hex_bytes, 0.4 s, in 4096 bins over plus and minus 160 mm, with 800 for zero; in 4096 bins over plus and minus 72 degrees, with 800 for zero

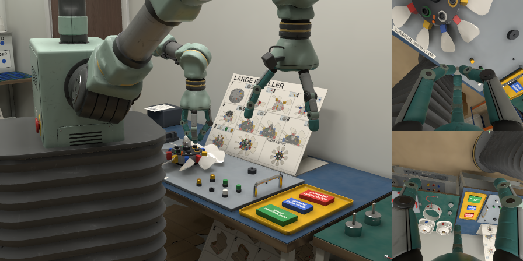R 186 242 983, 0 100 0, -36 0 93, 142, tips 0 -82 147, 71 41 147, -71 41 147. L 0 442 1497, 0 100 0, 92 0 40, 9, tips 0 12 146, 11 -6 146, -11 -6 146. Base. Camera 584, 0 27 96, 100 0 0

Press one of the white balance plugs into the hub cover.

8008047FF800800800000800800800800800800800800800D4086486D7F98016F6FFF800800800800800800800800800800800800
